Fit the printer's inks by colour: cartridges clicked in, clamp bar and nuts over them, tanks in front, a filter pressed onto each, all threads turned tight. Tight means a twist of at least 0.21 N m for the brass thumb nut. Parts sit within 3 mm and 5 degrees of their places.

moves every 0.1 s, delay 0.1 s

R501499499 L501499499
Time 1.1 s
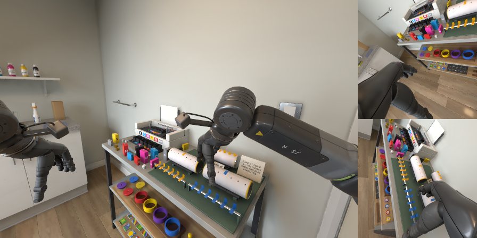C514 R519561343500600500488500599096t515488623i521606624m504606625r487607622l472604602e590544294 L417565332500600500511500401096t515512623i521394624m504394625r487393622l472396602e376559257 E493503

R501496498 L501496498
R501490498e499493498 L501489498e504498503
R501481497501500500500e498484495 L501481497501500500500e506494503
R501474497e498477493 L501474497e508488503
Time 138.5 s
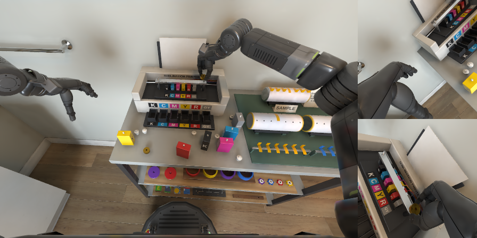C552 R526592385501600499451501587012t515528624i515564625m506545562r490543556l478542551e590549305 L413592338500600500475500403096t515512623i521394624m504394625r487393622l472396602e364566252 E500550

R502501501501498500500
R501499499
hold
hold
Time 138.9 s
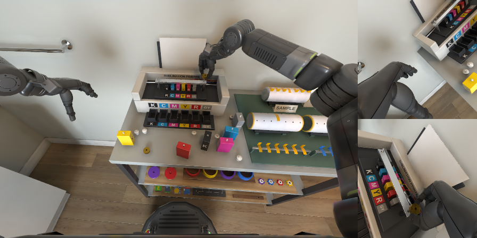C552 R527594387501600500447501585012t515528624i515564625m506545562r490543556l478542551e589550306 L413592337500600500475500403096t515512623i521394624m504394625r487393622l472396602e364566252 E500550

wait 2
R501501499
R500503498501500500500
R500504498t503514496
R501503499
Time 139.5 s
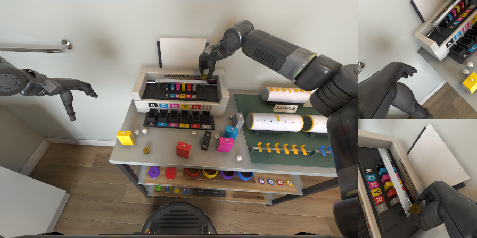C552 R527595387501600500447501585012t515528624i515564625m506545562r490543556l478542551e589551306 L413592337500600500475500403096t515512623i521394624m504394625r487393622l472396602e364566252 E500550

R501503499e500498500
R501504499
R501503499
R501503499
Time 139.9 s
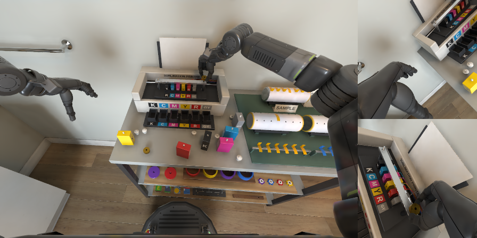C552 R527596387501600500447500585012t516528624i515564625m506545562r490543556l478542551e589550306 L413592337500600500475500403096t515512623i521394624m504394625r487393622l472396602e364566252 E500550

R501503499
R501503499
R501503499
R501504499
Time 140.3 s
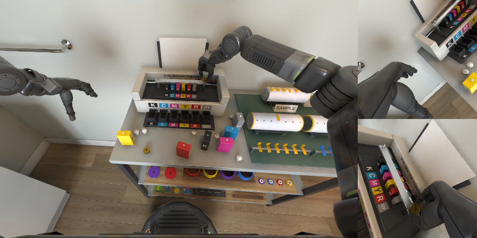C552 R527598387501600500447500585012t516528624i515564625m506545562r490543556l478542551e589551306 L413592337500600500475500403096t515512623i521394624m504394625r487393622l472396602e364566252 E500550

R501499499
hold
hold
hold
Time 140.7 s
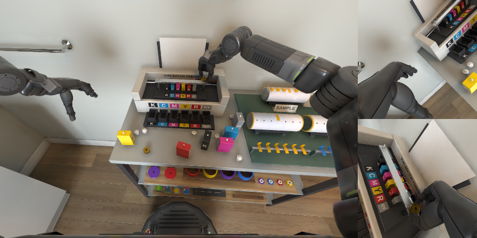C552 R527598387501600500447500585012t516528624i515564625m506545562r490543556l478542551e589551306 L413592338500600500475500403096t515512623i521394624m504394625r487393622l472396602e364567252 E500550

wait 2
R502499496t500510498i501491498
R504499494t500503499i500497499
R505499492500500501500t500499500i500500499
R507499491t501497500i501499499
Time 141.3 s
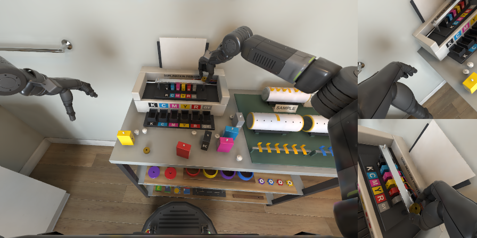C552 R528598386501600501447500585012t515529624i515566626m506545562r490543556l478542551e590551305 L413592337500600500475500403096t515512623i521394624m504394625r487393622l472396602e364566252 E500550

R512500492t501495500i501498499
R516500494t500496500i501497499
R519500493t500493500i501498499m500499502r500499502l500499501
R519500489i500496499m500499506r500498504l501498503
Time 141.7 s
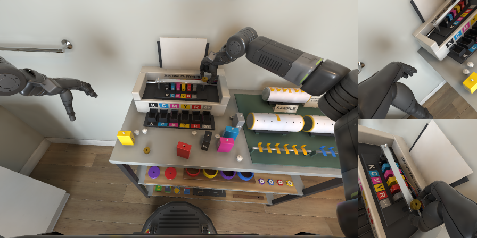C552 R531598384500600501447499585021t516525624i515577626m506545562r490543556l478542551e594552303 L413592337500600500475500403096t515512623i521394624m504394625r487393622l472396602e365566252 E500550

R514500483t499495500i501494499r500496505l501498506
R506499479i501492499m500500506r500498506l500499503
R494499479t499499501i502492500m500500506r500500504l500500502
R485499484m500500505r500500504l500500502
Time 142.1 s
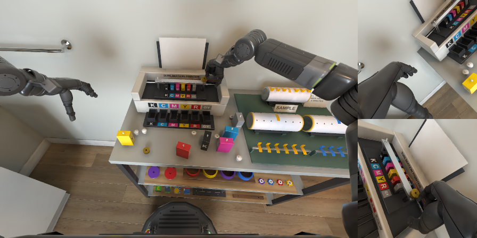C552 R536598380500600501448500585026t515519624i514576625m506544568r490540561l478540556e600552299 L413591337500600500474500403096t515512623i521394624m504394625r487393622l472396602e364566251 E500550

R480499495i502499500m500500502r500500502
R481499505i500502500m500500502r500500502
R488499512i500503500r500500502l500500502e484497510
R495499515i499507501e486497509
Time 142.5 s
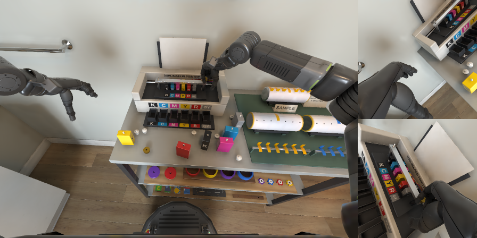C552 R529598377500600500447500585022t515519625i516568624m507543573r490540565l478540557e598552301 L413592338500600500475500403096t515512623i521394624m504394625r487393622l472396602e364567252 E500550

R504499516i498508501
R509500515i498509501l501499501
R516499511i497508501
R519500506
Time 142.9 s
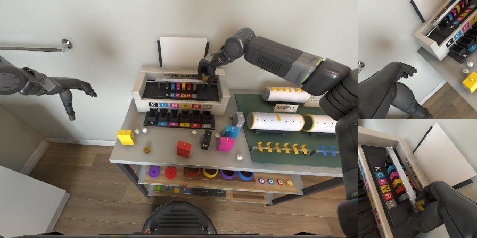C552 R528597382500600500447500585026t515519625i516576626m507543574r490540566l478540559e594551304 L413591337500600500475500403096t515512623i521394624m504394625r487393622l472396602e365566252 E500550

R520500498
R518499491i499496500
R512498484i500495500
R504499480i501493500
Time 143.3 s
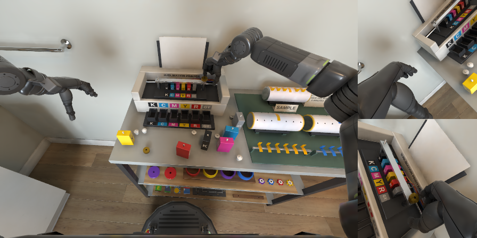C552 R534598383500600500447500585029t515519625i513581626m507543574r490540566l479539559e597552301 L413591337500600500475500403096t515512623i521394624m504394625r487393622l472396602e364566252 E500550

R494499480i502492499
R484499484i502492499
R479499494i502496499
R480500505
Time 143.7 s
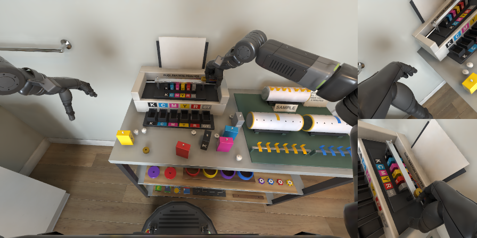C552 R533598376500600501448500585024t515519625i514572625m507543574r490540566l479539559e600551299 L413591337500600500475500403096t515512623i521394624m504394625r487393622l472396602e364566252 E500550

R487500513i500502501
R495500516i499506501e485498509
R503500516i499507501e490497505
R510499514i498508501
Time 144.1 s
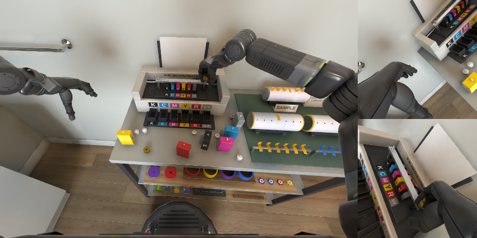C552 R527598380500600500447500585022t515519625i516568625m507543574r490540566l479539559e595552303 L413591338500600500475500403096t515512623i521394624m504394625r487393622l472396602e365566252 E500550

R516500511i498509501
R520500506i498504500
R520500498i498499500
R518499491i499496500
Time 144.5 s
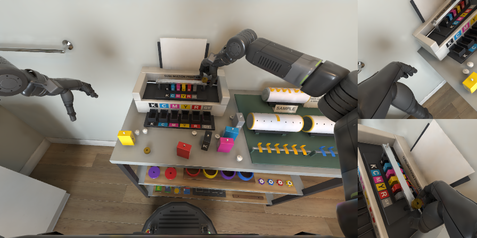C552 R531599384500600500447500585028t515519625i515581626m507543574r490540566l479539559e595552303 L413592338500600500475500403096t515512623i521394624m504394625r487393622l472396602e365567252 E500550

R512498484500500500500i500494500
R505498480i501492500
R494498480i502490499
R484499483i502490499
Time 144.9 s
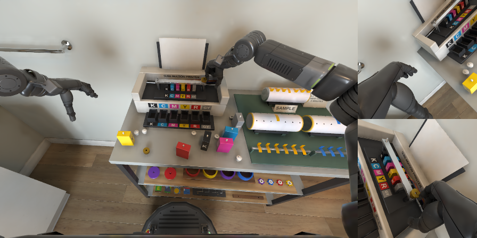C552 R536599380500600500448500585028t515519625i513581626m507543574r490540566l479539559e599552299 L413592337500600500474500403096t515512623i521394624m504394625r487393622l472396602e364566251 E500550

R478499494i502495499
R480500505
R487499513i500502501
R495500515i499507501
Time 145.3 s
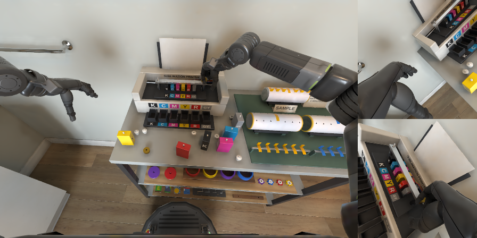C551 R529599377500600500447500585022t515519625i516568624m507543574r490540566l479539559e598552301 L413592338500600500475500403096t515512623i521394624m504394625r487393622l472396602e364567252 E500550

R504499515i499508501
R510499514i498509501
R516499511i498509501
R520500506i497504500
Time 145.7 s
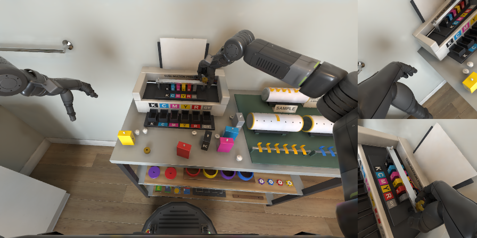C551 R528599382500600500446500584025t515519625i517575626m507543574r490540566l479539559e594553304 L413592338500600500475500403096t515512623i521394624m504394625r487393622l472396602e365567252 E500550

R520500499i498499500e510497495
R518499492i499495500
R512498484i500494500
R505498479i501493499
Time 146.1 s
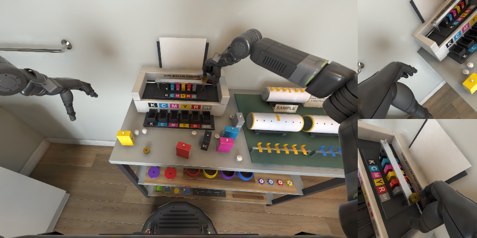C552 R534599383500600500447500585028t515519625i513581626m507543574r490540566l479539559e597552301 L413592337500600500474500403096t515512623i521394624m504394625r487393622l472396602e364566252 E500550

R494499480i502493499
R485500484i502494499
R479500495i502497500
R480500505
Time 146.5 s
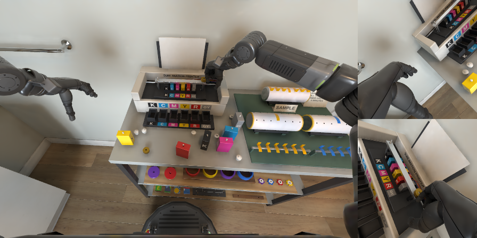C552 R533598377500600501448500585024t515519625i514572625m507543574r490540566l479539559e600552299 L413591337500600500475500403096t515512623i521394624m504394625r487393622l472396602e364566252 E500550

R487500513i500501501
R495500515i499505501
R503500516i499508501
R509499514i498509501
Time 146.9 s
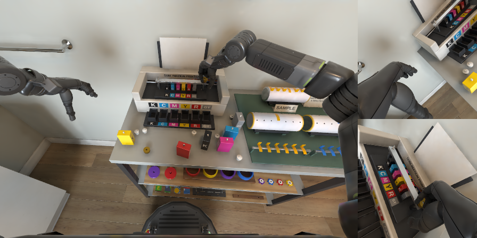C552 R528598380500600500447500585021t515519625i516568625m507543574r490540566l479539559e595552303 L413591338500600500475500403096t515512623i521394624m504394625r487393622l472396602e365567252 E500550

R511499511i498510501
Ri497506500
Ri498500500
Ri498498500
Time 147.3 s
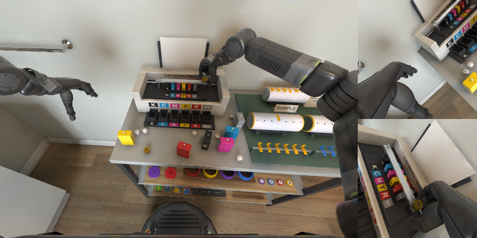C552 R529598383500600500447500585028t515519625i515580626m507543574r490540566l479539559e594552303 L413592337500600500475500403096t515512623i521394624m504394625r487393622l472396602e365567252 E500550

Ri500496500
Ri500495500
Ri501493499
R506499499i501492499
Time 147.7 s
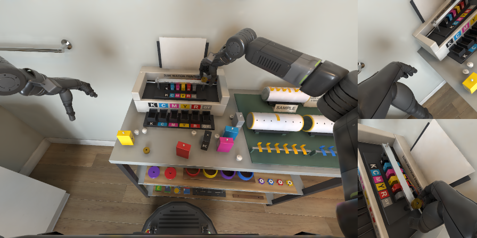C552 R529598384500600500447500585028t515519625i513580626m507543574r490540566l479539559e593552303 L413591337500600500474500403096t515512623i521394624m504394625r487393622l472396602e364566252 E500550

R512499499i502492499
R516499496i502491499
R517499491e514497491
R514499484i501488499
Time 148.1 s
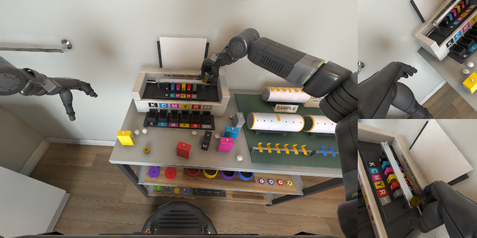C552 R532598383500600500447500585028t515519625i514580626m507543574r490540566l479539559e595553302 L413592337500600500475500403096t515512623i521394624m504394625r487393622l472396602e365566251 E500550

R506498478i502487499
R494499478i502489499
R485499484i502494499
R482500496i500503501
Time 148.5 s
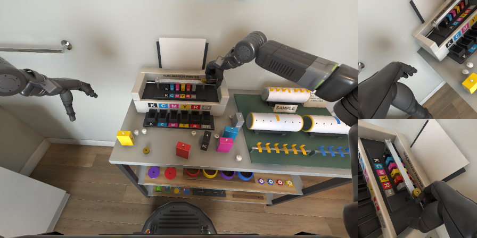C552 R534599378500600501447500585022t515519625i516569625m507543574r490540566l479539559e600552299 L413592337500600500474500403096t515512623i521394624m504394625r487393622l472396602e364566252 E500550

R482500506i499506501
R488500512i499507501
R495499515
R504499515i499508501
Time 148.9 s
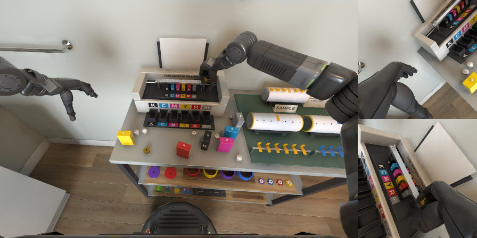C551 R528599378500600500447500585022t515519625i516568625m507543574r490540566l479539559e596552302 L413592338500600500475500403096t515512623i521394624m504394625r487393622l472396602e364567252 E500550

R510499514i498509501
R516499511i498509501
R519500507i497504500
R520499499i498499500
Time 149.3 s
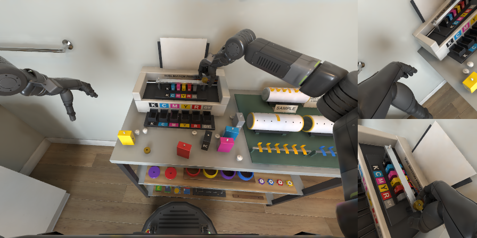C552 R529599383500600500446500584028t515519625i516580626m507543574r490540566l479539559e594553304 L413592338500600500475500403096t515512623i521394624m504394625r487393622l472396602e365567252 E500550

R518499492i499495499
R512498484i500494499
R504499480i501492499e515496490
R494499480
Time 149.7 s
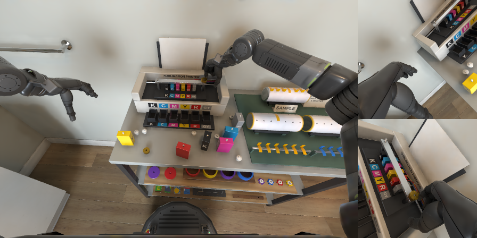C552 R535599381500600500447500585028t515519625i513580625m507543574r490540566l479539559e598553300 L413592337500600500474500403096t515512623i521394624m504394625r487393622l472396602e364566252 E500550

R484499484i502493500
R479499494
R480500505
R487500513i500501500
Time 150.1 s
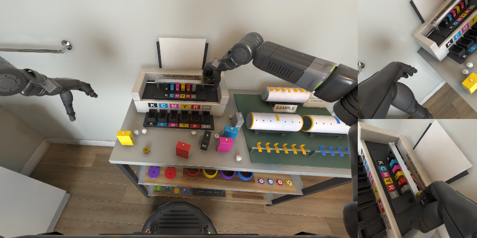C551 R531599376500600500447500585024t515519625i515572625m507543574r490540566l479539559e599552300 L413592338500600500475500403096t515512623i521394624m504394625r487393622l472396602e364567252 E500550

R494500515i500505501
R503499516i499508501
R510499514i499509501
R516499511i498510501
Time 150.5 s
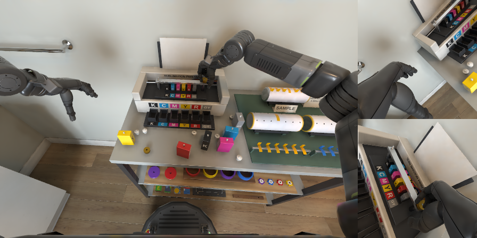C551 R527599381500600500447500585022t515519625i517568625m507543574r490540566l479539559e594552304 L413592338500600500475500403096t515512623i521394624m504394625r487393622l472396602e365567252 E500550

R520500506i497505500
R520500499i498499500
R518499492i498495500
R513498485i500493500
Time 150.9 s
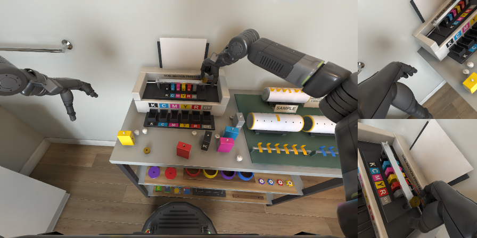C552 R532599383500600500447500585029t515519625i514583626m507543574r490540566l479539559e595553302 L413592337500600500474500403096t515512623i521394624m504394625r487393622l472396602e365567252 E500550

R506499480i501490500
R496499479i502489500
R484499482i502488499e501496500
R475499489i502489499e491496506
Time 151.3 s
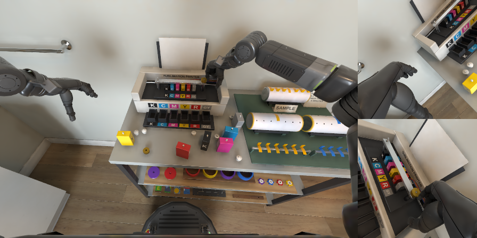C552 R536599378500600501448500586028t515519625i513580626m507543574r490540566l479539559e600553299 L413592337500600500474500403096t515512623i521394624m504394625r487393622l472396602e364566251 E500550

R468499496i503489499e483498511
R465499504i503491499
R468499510i502498500
R494500520i500504501
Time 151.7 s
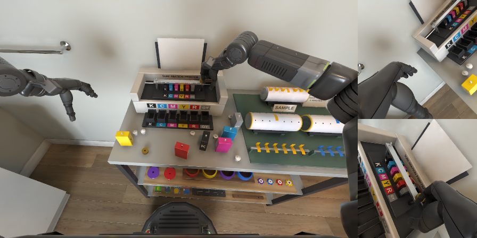C552 R527599378500600500448500586020t515519625i516565624m507543574r490540566l479539559e594552302 L412592337500600500474500403096t515512623i521394624m504394625r487393622l472396602e363566251 E500550

R513500518i499506501
R522500510i499507501
R523499500
R520498493i499501500
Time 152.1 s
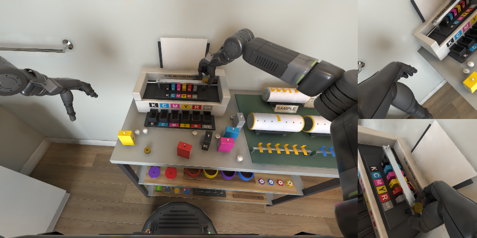C552 R529599384500600500447500585025t515519625i516574626m507543574r490540566l479539559e593553304 L413592338500600500475500403096t515512623i521394624m504394625r487393622l472396602e365567252 E500550

R517498489
R511499483i500494499
R505500479i501491499
R494499479i502492499
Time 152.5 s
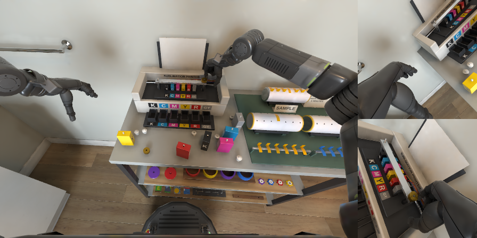C552 R535599382500600500447500585027t515519625i513579626m507543574r490540566l479539559e598553300 L413592337500600500475500403096t515512623i521394624m504394625r487393622l472396602e364566251 E500550

R484499482i502491499e501495500
R477499491i502496500
R477499501i500501501
R480499511i500503501
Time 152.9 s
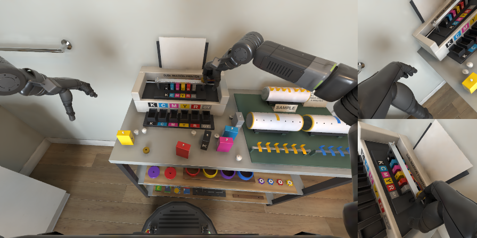C552 R531598376500600500447500585023t515519625i515571625m507543574r490540566l479539559e599551300 L413591337500600500475500403096t515512623i521394624m504394625r487393622l472396602e364566252 E500550

R487499518
R499499523i500502500
R508499523
R509499515
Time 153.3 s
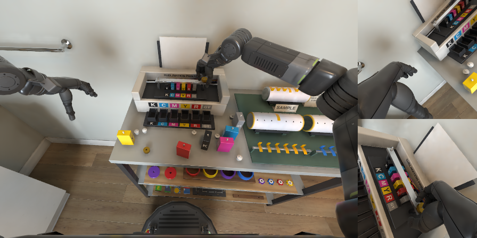C552 R525598382501600500447500585025t515519625i515574626m507543574r490540566l479539559e592551304 L413591337500600500475500403096t515512623i521394624m504394625r487393622l472396602e364566252 E500550

hold
hold
hold
hold
